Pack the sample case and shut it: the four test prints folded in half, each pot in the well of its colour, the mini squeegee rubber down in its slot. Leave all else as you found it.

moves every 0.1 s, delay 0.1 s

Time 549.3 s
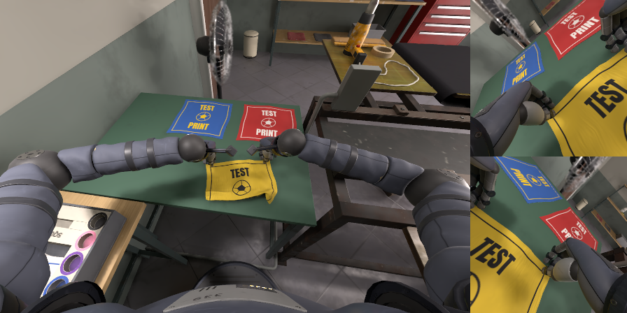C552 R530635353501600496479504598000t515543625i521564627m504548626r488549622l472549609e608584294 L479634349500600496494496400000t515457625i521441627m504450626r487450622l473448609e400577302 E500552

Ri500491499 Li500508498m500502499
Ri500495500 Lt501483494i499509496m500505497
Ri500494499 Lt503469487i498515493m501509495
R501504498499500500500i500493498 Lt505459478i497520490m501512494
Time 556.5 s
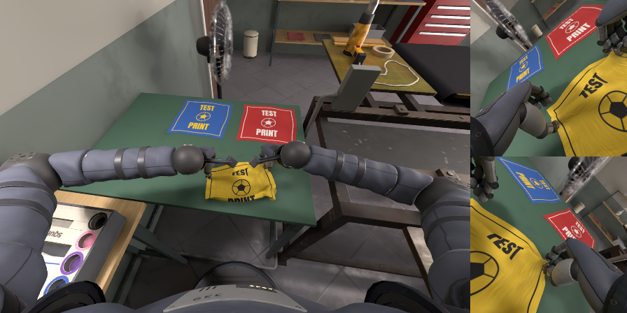C552 R531635346500600501479499598000t519546620i522560625m501550626r487548621l473549609e612585290 L480630339500600500493500400040t515481624i521426625m504426625r487425622l473423609e398577300 E500552

L500507500
Ri495479491 L500507500
Rt499523487 L501507500
Ri496478491 L501506500
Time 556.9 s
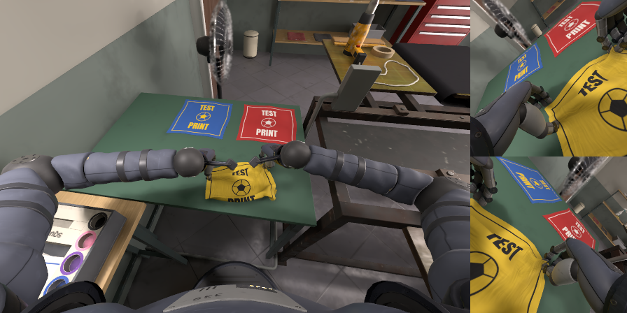C552 R531635346500600501478499598000t520547620i524560626m502548626r487547622l473549609e612585290 L480633339500600500493500400040t515481624i521426625m504426625r487425622l473423609e398578299 E500552

L500505500
L500504500
hold
hold
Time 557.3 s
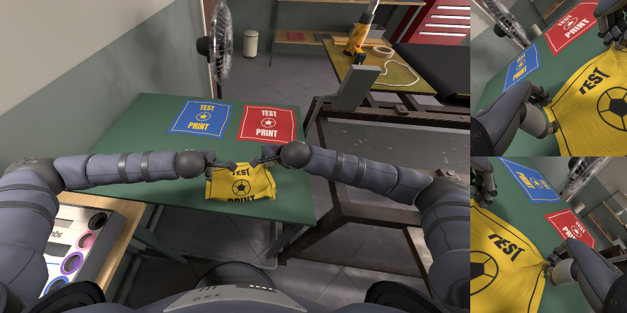C552 R531635346500600501479499598000t519547620i516560626m503545624r487547622l473549609e612585290 L480635339500600500493500400040t515481624i521426625m504426625r487425622l473423609e398579299 E500552

Lt501496500i500503500m500503500r500504500l500502500
Lt500494500i500504500m500505500r500506500l500504500
Li500505500
Li500505500m500505500r500506500l500504500
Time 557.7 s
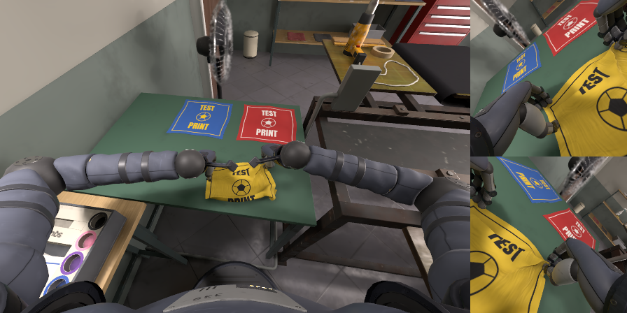C552 R531635346500600501479499598000t519547620i516560626m503545624r487547622l473549609e612585290 L480635339500600500493500400035t514480625i521429625m504430625r487430622l473426609e398579299 E500552

L499504501t501499500i500504500m500505500r500506500l500504500
Li501505500m500505500r500506500l500504500
Li501505500m500505500r500506500l500505500
Li500505500m500505500r500506500l500505500
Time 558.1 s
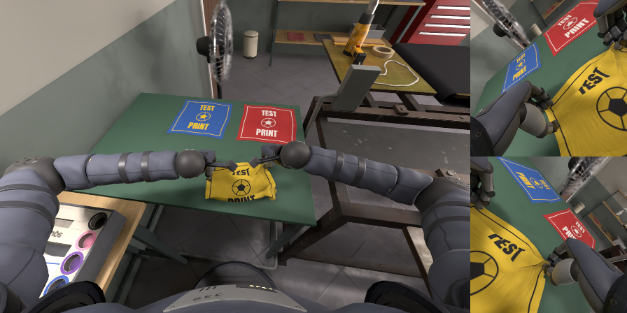C552 R531635346500600501479499598000t519547620i516560626m503545624r487547622l473549609e612585290 L480635339500600500493500400031t514480625i521434625m504435625r487436622l473430609e398579299 E500552

Li500505500m500505500r500506500l500505500
Li500505500m500505500r500506500l500506500
Li500505500m500505500r500506500l500506500
Li500506500m500505500r500506500l500506500
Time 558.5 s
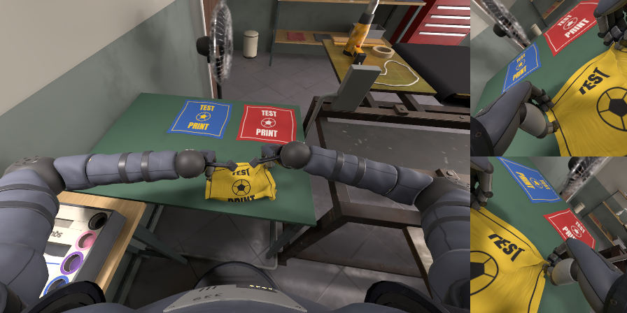C552 R531635346500600501479499598000t519547620i516560626m503545624r487547622l473549609e612585290 L480635339500600500493500400025t514481625i521440626m504441625r487445622l472438610e398579299 E500552

Li500506500m500505500r500506500l500506500
Li500508499m500505500r500506499l500506500
Li500503499m500505500r500505499l500506500
L500504499500500501500m500505500l500506500
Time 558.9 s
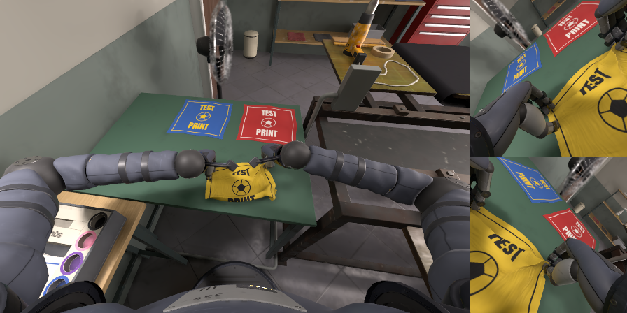C552 R531635346500600501479499598000t519547620i516560626m503545624r487547622l473549609e612585290 L480634339501600500493500400021t515481625i522443627m504448626r487452621l472445610e398579299 E500552

Lm500505500l500506500
Lt501489499i499507498m500501499
L499504499t502475494i499514495m500504497
Lt504462487i498520492m501507495
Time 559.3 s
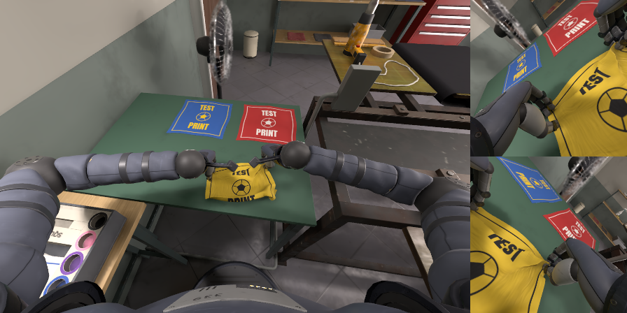C552 R531635346500600501479499598000t519547620i516560626m503545624r487547622l473549609e612585290 L480635339500600500493500400009t515474624i521449624m504451624r487453621l472451610e398579299 E500552

Lt504462484i498518492m501509495
Lt503470487
Li496517492m500509496
Lt504473488i496519492m500510496
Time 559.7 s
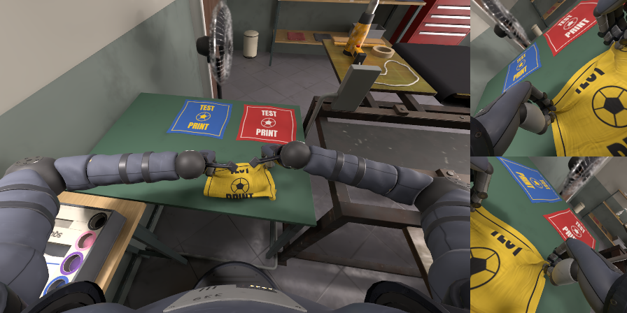C552 R531635346500600501479499598000t519547620i516560626m503545624r487547622l473549609e611585290 L480635339500600501493501400000t515462622i522450625m505452624r487453621l472451610e398579299 E500552

L499503500i497520491
Lt504472487i497521490m500510495
Lt505470486i497522489
R501500499 L499502499t505470486
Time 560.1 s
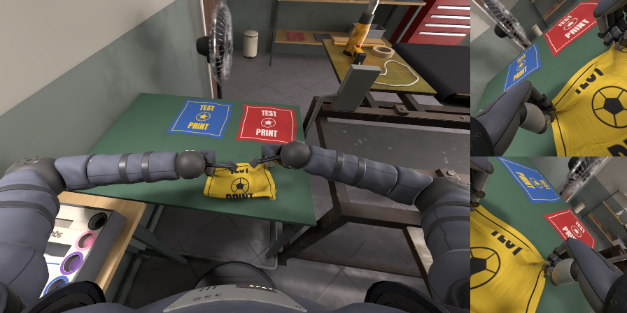C552 R531635346500600501479499598000t519547620i516560626m503545624r487547622l473549609e611585290 L480635339500600501493501400000t514463622i521450626m503454624r487453621l472451610e398579299 E500552

R500498499 L499500499
R500494498500500500500 L498496498500499500500e499495501
R499490497501499500500 L498491497501499500500i497523488
R500486495 L499486497t505470485
